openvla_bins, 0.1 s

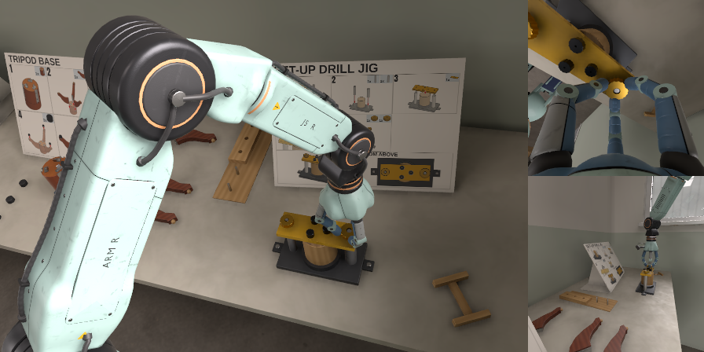R 164 105 904, 18 64 74, 97 1 -24, 27, tips 0 -21 146, 20 11 146, -18 8 146. Base. Camera 904, -17 -64 -75

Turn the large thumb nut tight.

128 128 128 135 153 158 21 128 128 128 129 127 128 128 128 128 128 128 128
